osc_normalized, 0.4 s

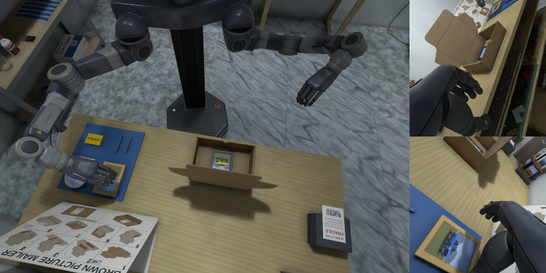R 573 -390 918, 8 -2 -100, 27 96 0, 96, tips 15 -18 119, 21 112 120, 4 112 122, -13 113 119, -28 110 98. L 359 462 961, 27 -14 -95, -45 86 -25, 36, tips 15 -21 124, 21 -72 126, 4 -72 125, -13 -73 121, -27 -75 109. Base. Camera 782 19 1668, -39 2 -92, 10 99 -2

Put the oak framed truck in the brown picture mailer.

[0.001, 0.011, -0.270, 0.001, 0.001, -0.011, -1.00, 0.000, 0.000, 0.000, 0.000, 0.000, 0.000, 0.000, 0.000, 0.000, 0.000, 0.000, 0.000, 0.000, 0.000, 0.000, -0.003, 0.001, 0.000, 0.000, 0.000, 0.000, 0.24, 0.000, 0.000, 0.000, 0.000, 0.000, 0.000, 0.000, 0.000, 0.000, 0.000, 0.000, 0.000, 0.000, 0.000, 0.000, 0.000, 0.000, 0.000]
